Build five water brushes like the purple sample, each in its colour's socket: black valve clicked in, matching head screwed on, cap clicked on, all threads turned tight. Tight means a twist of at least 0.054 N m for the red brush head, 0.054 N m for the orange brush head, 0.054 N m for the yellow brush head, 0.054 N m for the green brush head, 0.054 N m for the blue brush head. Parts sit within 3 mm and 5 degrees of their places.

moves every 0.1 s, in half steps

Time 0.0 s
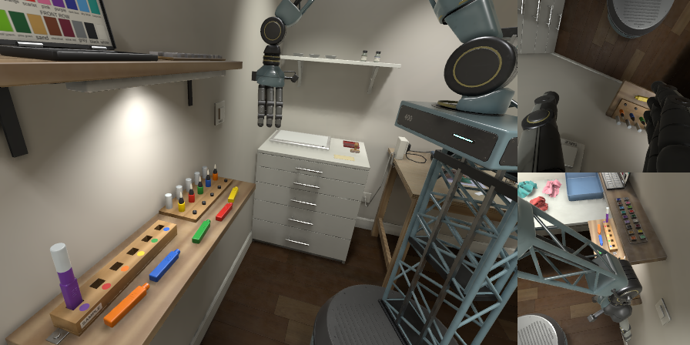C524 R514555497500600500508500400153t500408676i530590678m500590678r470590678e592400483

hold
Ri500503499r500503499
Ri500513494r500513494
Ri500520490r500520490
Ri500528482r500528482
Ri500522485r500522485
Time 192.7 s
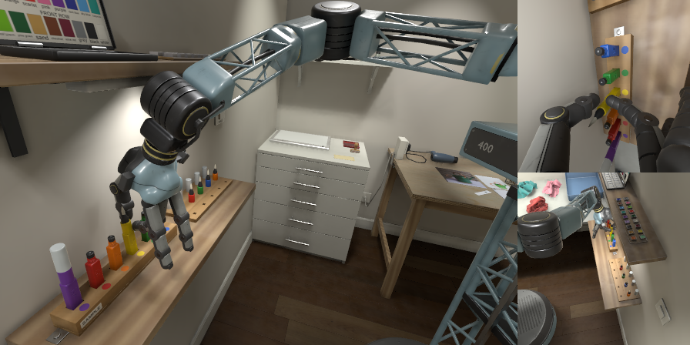C524 R445586366458589514581544461010t500481676i530624657m500514677r470622660e550486436

R500502500m500507503r500504496
Rm500508503
Rm500508503r500503497
Rm500508503
Rm500508503
R498504498m500509503
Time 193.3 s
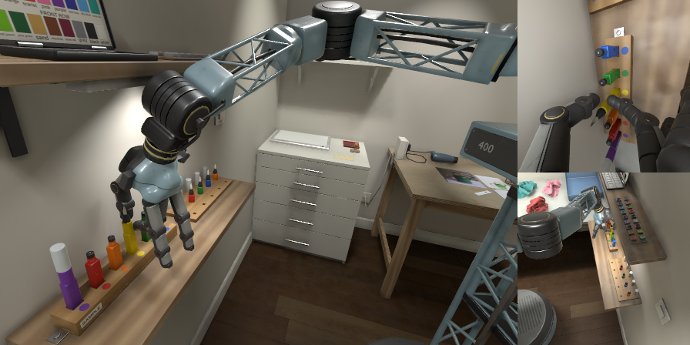C524 R445586367458589514580544460011t500481676i530624657m500515678r470621661e550486437

R500500500r500503497
hold
hold
Rr500503497
Rm500507502
Rt500496500m500511502r500503497
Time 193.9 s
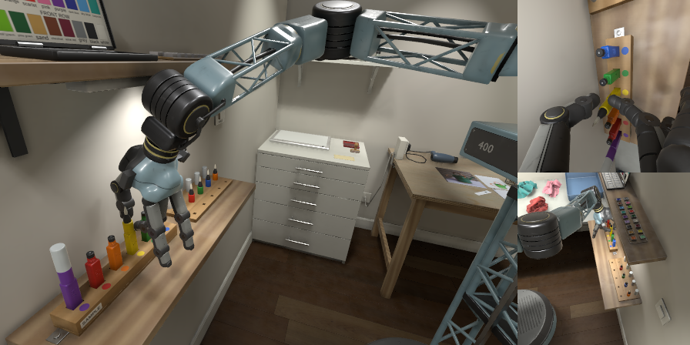C524 R445585367458589514580544460013t500481676i530624657m500517678r470619662e550486437

Rt500494500m500515501r500503497
Rm500515501r500503497
Rm500514502r500503497
Rm500513502
Rt500498500m500501500r500505496
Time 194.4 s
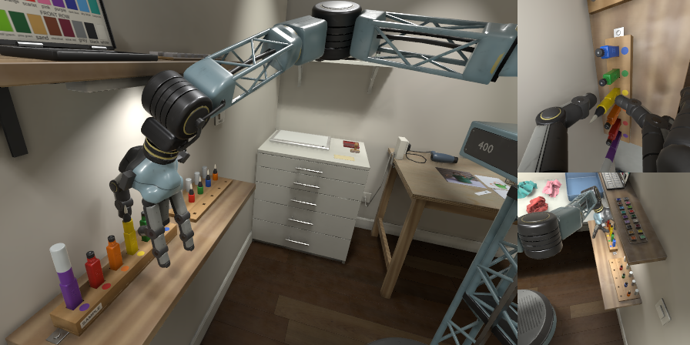C524 R445586367458590514581544461033t500475676i530624657m500532679r470616665e550486437

Rt500498500m500494499r500506495
Rm500492499
R498500498502490500500r500505496
R498502494502472500500r500505496
R498500492504454500500r500505496
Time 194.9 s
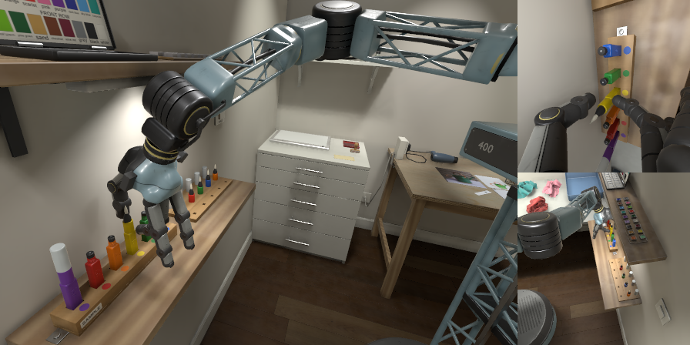C524 R445586366457589511584545468029t500474676i530624657m500525678r470621660e551486438

R496498492506442500500t500501500r500503497
R496496492506442500500t500504500m500496500
R496498492504448500500t500505500m500494500e518506524
R498498496502464500500t500505500
Rt500502500m500499500
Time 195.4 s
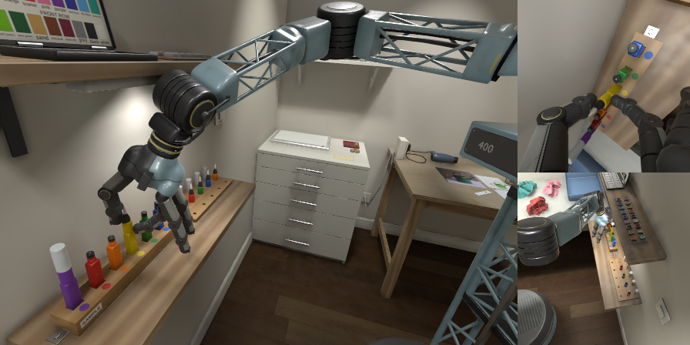C524 R444586364455589496589545509022t500477676i530624657m500522679r470624657e554486443

Rt500504498i500498502m500494497r500499501
Rt500507497i500495504m500488495r500493506
Rt500509496i500493506m500484494
Ri500492506r500492506
Rt500509497i500492506r500492506
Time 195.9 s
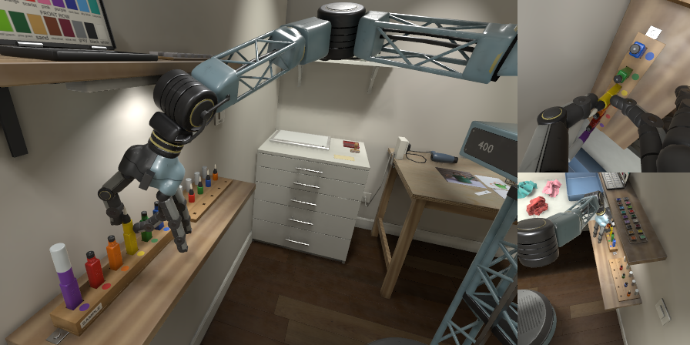C524 R444586364455589495589545510020t500478675i530618662m500521678r470618663e555486443

R500498498500500502500t500511496i500492506m500480493r500492506
R500496498500504502500t500518493i500492505m500471487r500492505
R500494498500510502500t500519492i500492505m500468485r500492505
R500496498500518502500t500519492i500492505r500492505
R498498498500526502500i500492504r500492505
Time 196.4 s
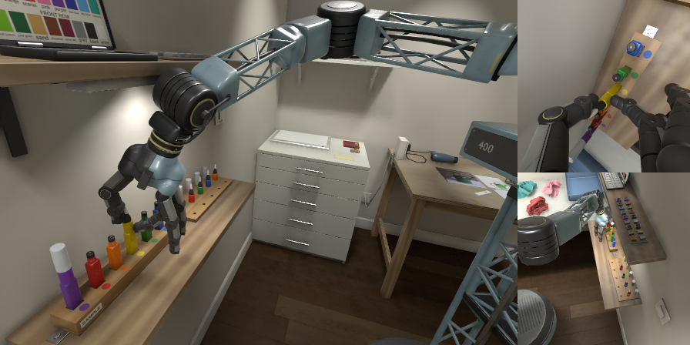C524 R445585364455589498589545504018t500480675i530606670m500521678r470606671e554485442

R498498496500534502500i500492504m500468485r500492504
R498498494500538502500i500493504
R498500496500536502500
R498500496502532502500i500495503r500496502
R498500498502520502500
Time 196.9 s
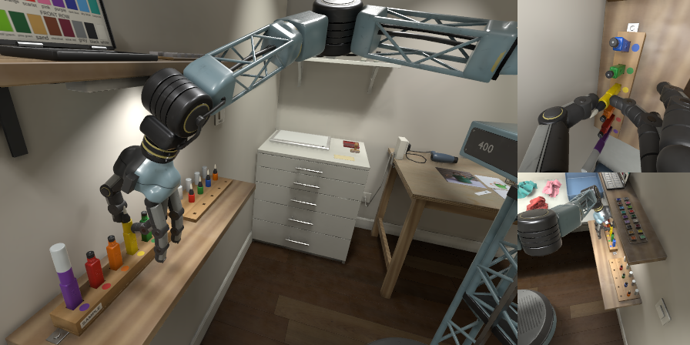C524 R444585364456589510587545480017t500480675i530598675m500520677r470598675e549484436

R498500498500510502500
hold
hold
hold
R500500500500502502500
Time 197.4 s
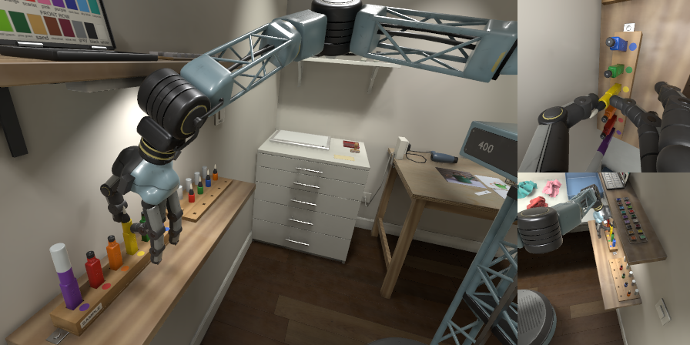C524 R444585363457589513586545475017t500480675i530595676m500520677r470595677e549484435

R498500498500510502500e494510494
R498500498500520502500
R498500496500528502500
R498498496502532502500
R496498496502534502500
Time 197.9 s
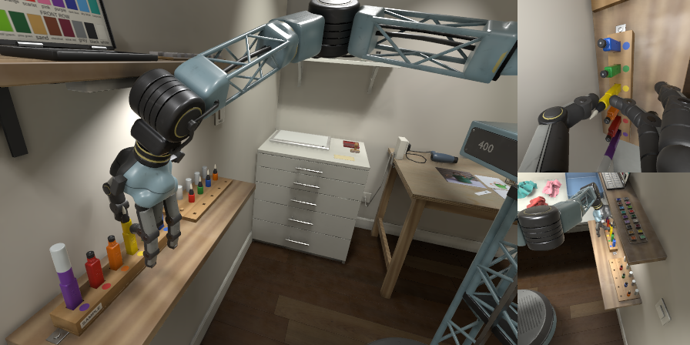C524 R444585363459589520580545461016t500480675i530595676m500519677r470595677e546485431

R496498496500530502500
R496498496500520502500
hold
hold
R500500500500500500500
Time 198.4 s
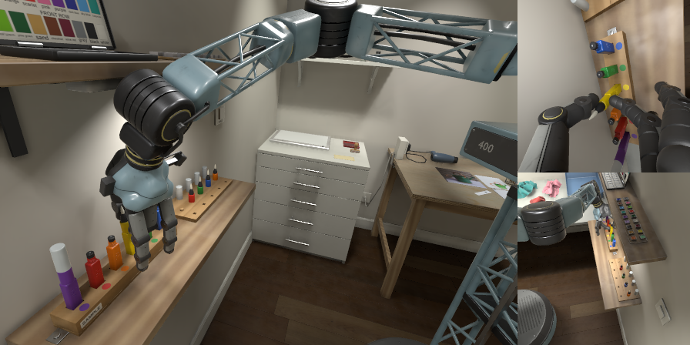C524 R444585363462589526574546450016t500480675i530595676m500519677r470595677e544485427

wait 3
R500500500500500500500
hold
hold
Rt500518492m500471487
Rt500517493m500473488
R498500498t500508497m500486495
R496498496502500502500t500499500m500499500
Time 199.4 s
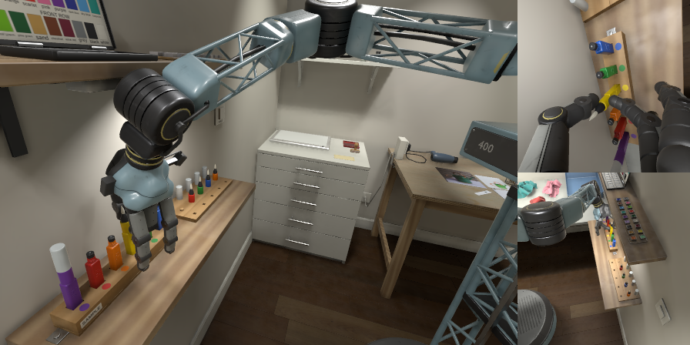C524 R445585364463589525574545450016t500480675i530595676m500519677r470595677e544485427

Rm500501500
hold
R498500498500500502500t500500499m500500499
Rt500499500m500500499
Rt500498500m500501500
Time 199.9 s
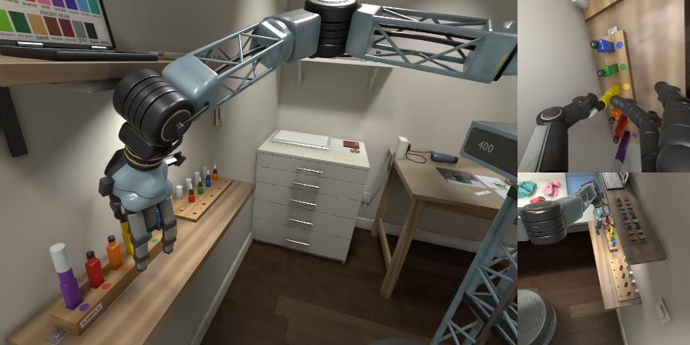C524 R444585363462589526573546450022t500477675i530595676m500522677r470595677e544485427

Rt500498500m500501500
R502500500500490500500
R502500502500476500500
R502500504500460500500t500499500i500511494r500511494
R502500506500446500500t500499500i500517491m500501500r500517491
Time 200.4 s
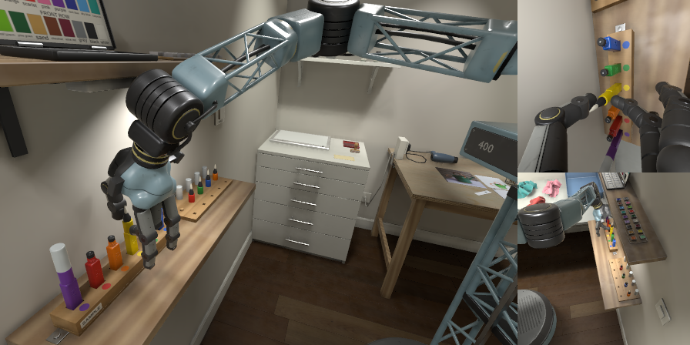C524 R444585363458589518582546465024t500475675i530600674m500523677r470599674e546484430

R502500506500440500500t500498501i500517490m500502501r500517490
R502500504498438500500t500499501i500521485r500522484e538508556
R502500504498444500500t500503501m500498501r500516488
R502502504498452500500t500505500m500495500
R500500502500466500500t500506500
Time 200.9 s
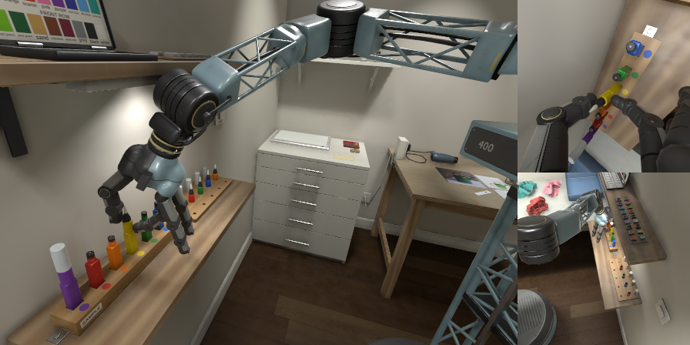C524 R444585364454589497588546507022t500477676i530623658m500522678r470625657e554485442

Rt500502500m500498500
Rt500504499i500499501m500494498r500499501
R500500500498500500500t500507497i500494505m500488495r500495504
Rt500509496i500493506m500484494r500492507
Ri500492506r500492506
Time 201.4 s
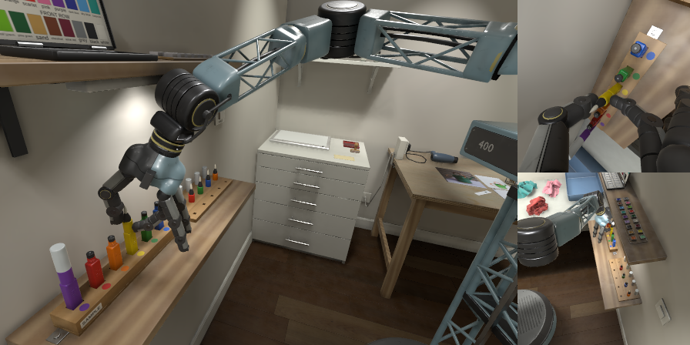C524 R444585364454589495588546510018t500479676i530619662m500520678r470620661e555485443

Rt500509497i500492506r500492506
R500500500500502500500t500512496i500492506m500481493r500492506
R500500502500506500500t500518492i500492505m500471487r500492505
R500500502500512500500t500519492i500492505m500469486r500492505
R500500500500520500500t500519492i500492505r500492505
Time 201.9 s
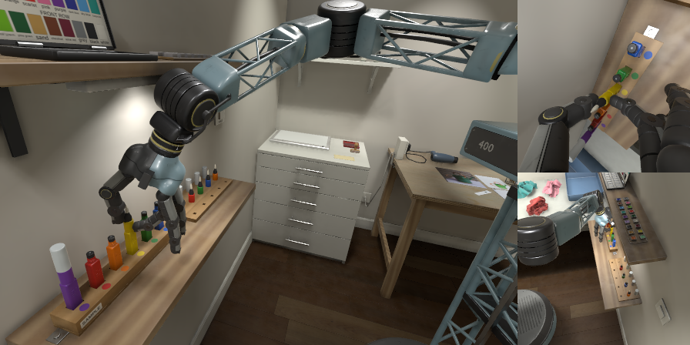C524 R444585364455589497589545505016t500480675i530607670m500519677r470607670e554485443

R498500498500526500500i500492505r500492505
R498500496502534500500i500492505r500492504
R498500496502538500500
R498500496500538502500e480506474
R498500498500532502500r500496502
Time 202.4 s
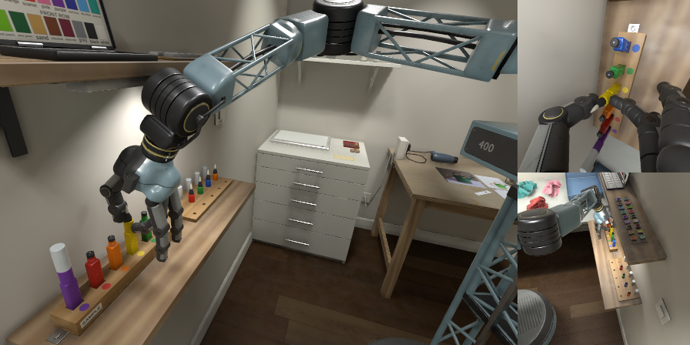C524 R445585363456589510587545480016t500480675i530598675m500519677r470598675e550484436

R498500500500520502500
R498500500500510502500
R498500502
hold
hold
R498500502500502502500
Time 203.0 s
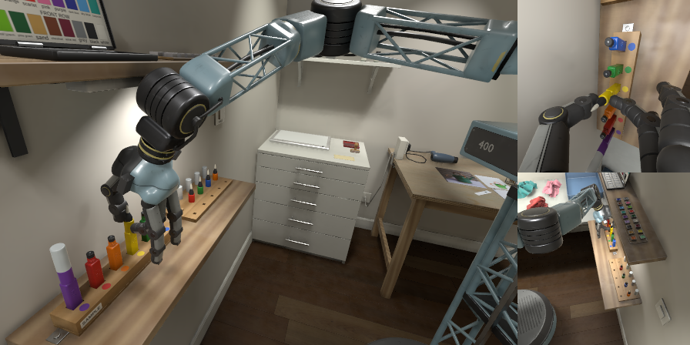C524 R445585363457590513586545474016t500480675i530598675m500519677r470595676e549484434

R498500500500510502500
R496500500500520502500
R496500500500528502500
R496500500500532502500
R496502500502534504500
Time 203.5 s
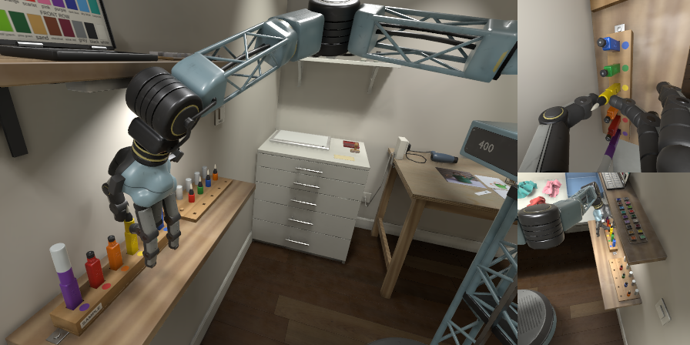C524 R444585363461590520581544460015t500481675i530598675m500519677r470595676e546484430

R496502500502532504500
R498500500502520502500
hold
hold
R500500500500500500500
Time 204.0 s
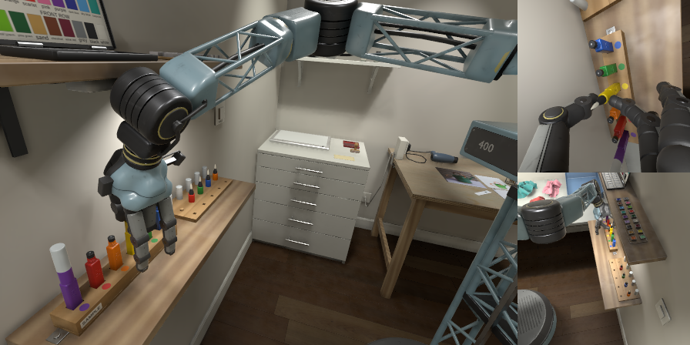C524 R444585363464590525574544450015t500481675i530598675m500518677r470595676e543484426

hold
hold
R500500502
R500500500500500500500
hold
hold
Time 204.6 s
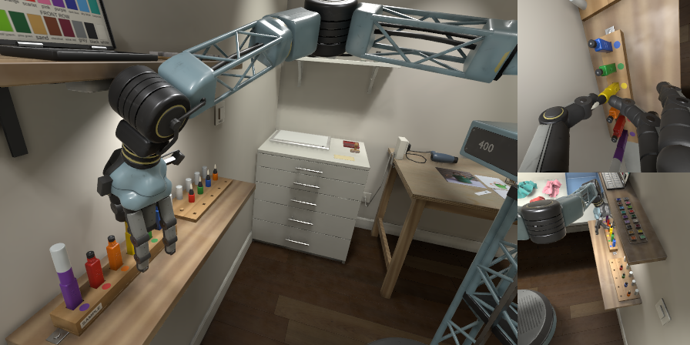C524 R444585362465590525575543450014t500481675i530598675m500518677r470595676e543485426

hold
Rm500473487
R498500504502502504500t500509497m500487495
R498502506502504506500t500499500m500499500
R498502506m500501500
hold
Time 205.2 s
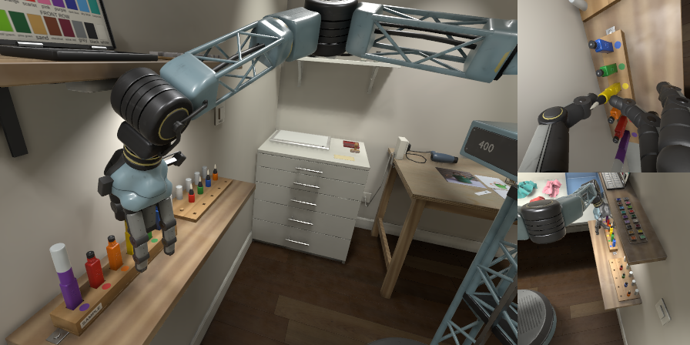C524 R444585363463589526573545449017t500479676i530598675m500519677r470595676e543484426

Rt500500499
Rt500499500m500501500
Rt500497499m500503500
Rt500497500
Rm500502500
R500500500500498500500t500499500
R500500500504484498500t500498500i500512493r500513493
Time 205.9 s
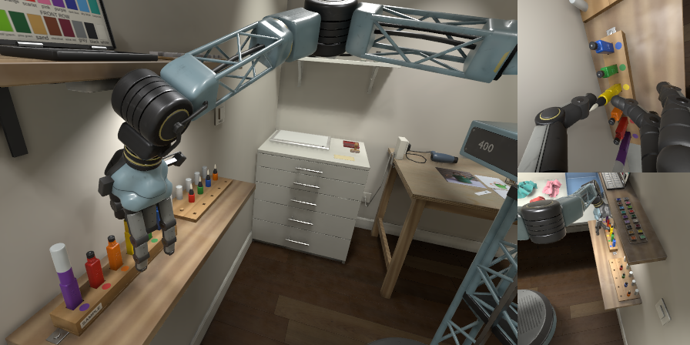C524 R444585363463589526573545449024t500476675i530598675m500523677r470595676e543484426

R500500500510468494500i500519488m500501501r500519489
R502500500516452490500t500498501i500520487r500523486
R502500500518442488500i500514490r500516489
R502500502520438488500i500509492r500511491
R500500502520436488500i500506495r500506495e510486512
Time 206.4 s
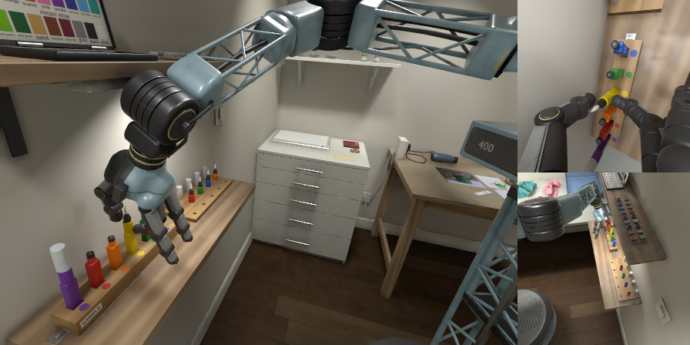C524 R444585363460589522590543489028t500473676i530621661m500524678r470619662e545480427

R502500500520436490500i500504496r500505496
R502502500520436490500
R502502502520436492500i500504496r500503497
R500500502520438492500t500502500i500504497m500498500r500502498
R500500502518446492500t500506500m500495500e508488508
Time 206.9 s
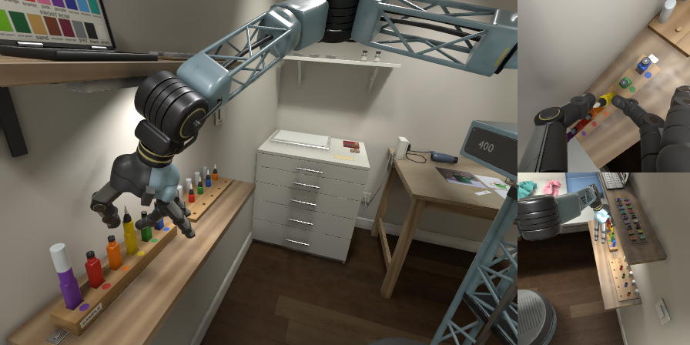C524 R444585363457589515583532546027t500474676i530621660m500524678r470624658e547476430

R500500502516458494500
R500502500508474498500t500506500m500495500
R500500500502494500500t500502499m500497499
R500500500490520502500t500505498i500496503m500492497r500496503
R500500500480542506500t500508497i500493506m500486495r500493506
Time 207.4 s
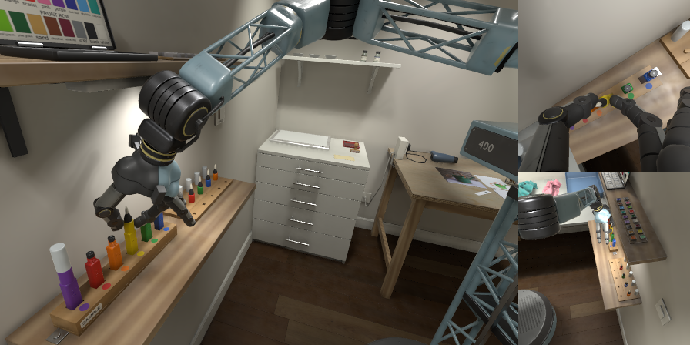C524 R444586363456589513575528560018t500478676i530624658m500520678r470624658e548475430

R500500500468562510500t500509497i500493506m500486495r500493506e504528516
R500500500462574512500i500492506r500492506
R500500496460580512500i500492506r500492506
R500500494460582512500t500508497i500492506m500486495r500492506e502538514
R498502490458582512500i500492505r500492505
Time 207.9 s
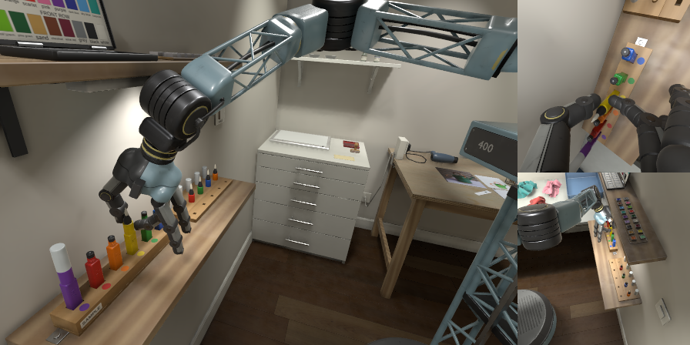C524 R445585366457589514590544494011t500484674i530612667m500518677r470612667e549482435

R496502486458582514500t500505498i500492505m500486495r500492505
R494500480458580514500t500504499i500492505m500486495r500492505e500546510
R494498476458580516500t500493503i500516489m500503502r500516489
R490496474456580516500i500519486r500519486
R488492474466558514500t500493503i500518486m500507503r500518486
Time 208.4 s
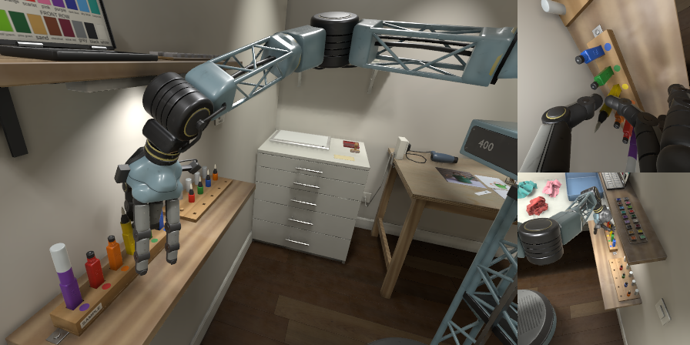C524 R446587367458590514555537425005t500484675i530617664m500512676r470617664e550492438

R486492472482526508500i500508493m500508503r500508493
R498500496510482498500m500510504 B500500500
Rm500512504
R496500496506486498500m500513505
R498502498m500513504
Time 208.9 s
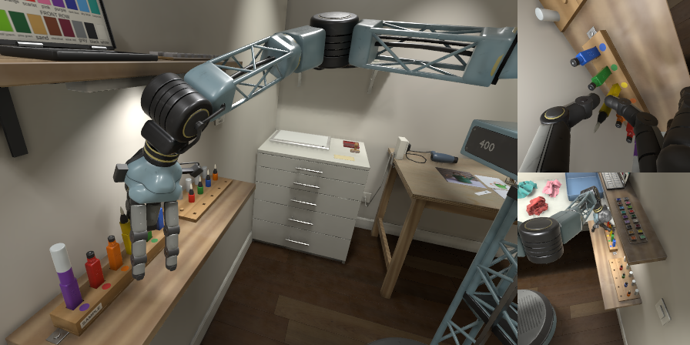C524 R446587367459590516553538424007t500481676i530625657m500512676r470624657e550492438

Rm500515505
Rm500515504
R498504496
Rm500515504
Rm500515504
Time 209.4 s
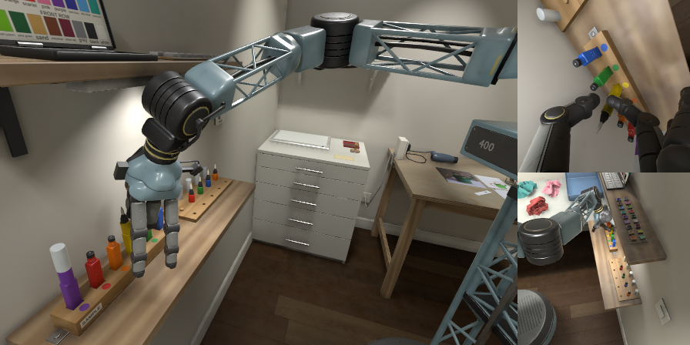C524 R446586367459590515553537424011t500481676i530625657m500515677r470624657e551492439

R500506494m500515505
R500506492m500515505
R500500500500500500500m500516505
hold
hold
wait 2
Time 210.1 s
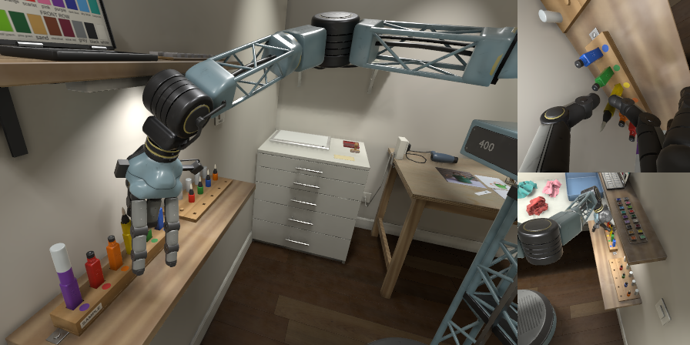C524 R446586368458590515553537424014t500481676i530625657m500519679r470624657e551491439

Rt500498500m500514503
Rt500494500m500518503
Rt500494500m500520502
Rm500520502
hold
Rm500513502
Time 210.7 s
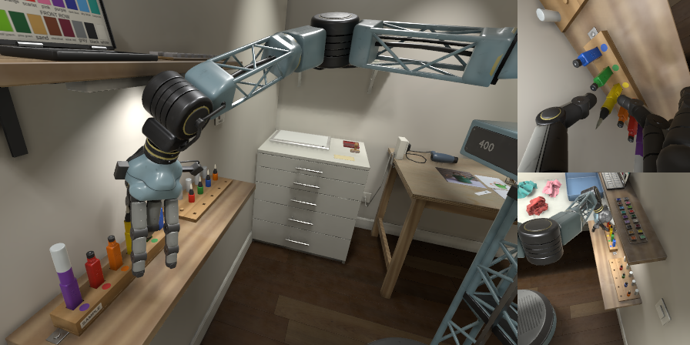C524 R446586367459590515553537424038t500475676i530625657m500537680r470624657e551491439

Rt500498500m500494499
Rm500488498
hold
Rm500493499
R500500498500496500500
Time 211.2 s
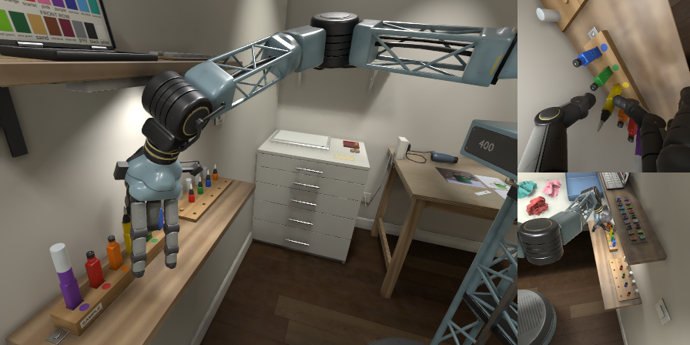C524 R446586367458590515553537424029t500474676i530625657m500526678r470624657e551491439

R500502494504482498500
R498504490508466498500
R496500490512450498500
R496498492514440498500
R498496494516436498500e512488514
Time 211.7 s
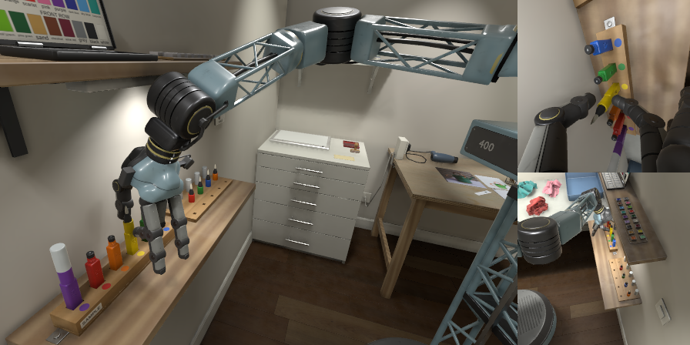C524 R445586365456589508575541448028t500474676i530625657m500525678r470624657e552489440

R498498494516436498500
R496498494516436500500
R496496494516440500500t500503500m500497500
R498496494514446500500t500505500m500494500
R498498494510458500500t500505500
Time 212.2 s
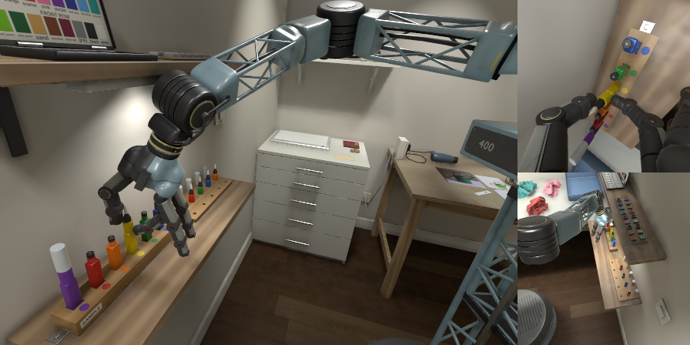C524 R444586363455589496589545504023t500476676i530625657m500522679r470625657e554485442

R498500498506476502500t500505500m500495500
Rt500503498i500499501m500494497r500499501
R500500500t500507497i500493506m500488495r500493506
Rt500509496m500484493
Ri500492506r500492506
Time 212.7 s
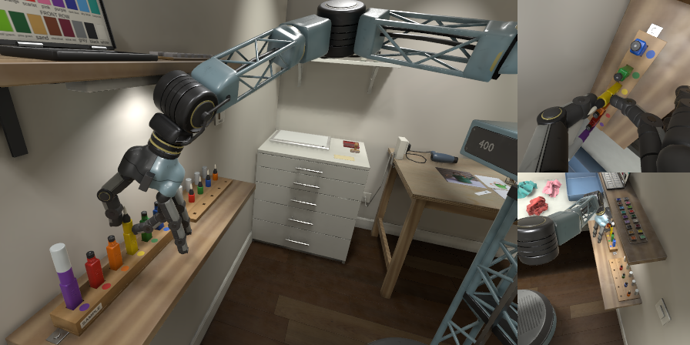C524 R444586363455589495589545510020t500477676i530619662m500520678r470619662e554485442

Rt500506498i500492506m500490497r500492506
R498500500500500500500t500503499i500492506m500494498r500492506
Ri500492505r500492505
R500498502500502500500t500506498i500492505m500489496r500492505
R500494504500508502500t500508497i500492505m500486495r500492505e502500502
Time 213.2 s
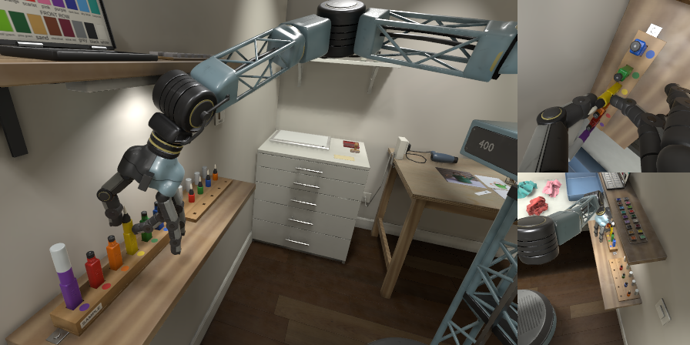C524 R444586363455589495589545509020t500477676i530607670m500521678r470607670e554485442

R500492504500516502500t500509497i500492505r500492505e498502498
R500496502500522500500i500492505m500485495r500492505e492500490
R498498498500530500500t500510496i500493503m500484494r500494503
R498500496500536500500t500508497m500485495r500496502
R500500496502538502500t500510496i500497501m500484494
